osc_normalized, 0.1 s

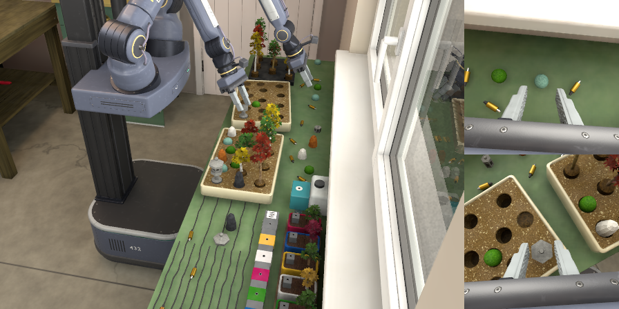R 399 -10 90, 46 -19 -87, -40 -92 -1, 37. L 617 243 82, 50 0 -86, 0 -100 0, 43. Base. Camera 630 -1391 917, -15 79 -60, 98 20 1

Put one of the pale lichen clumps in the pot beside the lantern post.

[-0.011, 0.001, 0.038, 0.000, 0.000, 0.000, 0.32, 0.026, 0.001, -0.048, 0.000, 0.000, 0.000, 0.22, 0.000, 0.000, 0.000]
